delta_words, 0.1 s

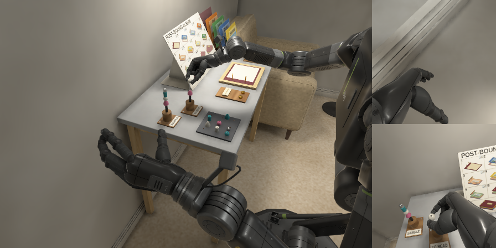R 10 507 904, -53 70 -48, -68 0 74, 6, tips 16 31 125, 16 60 126, 6 44 68, -10 41 60, -21 40 54. L -108 326 360, -41 -5 91, 86 32 40, 96, tips 15 12 123, 21 -106 124, 4 -106 125, -13 -107 122, -28 -104 102. Base. Camera 662, -1 64 77, 100 2 0

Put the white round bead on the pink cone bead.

R down 21 close 6t500506498i500495499m500500500r500500500l501500500 L right 0 B500500500
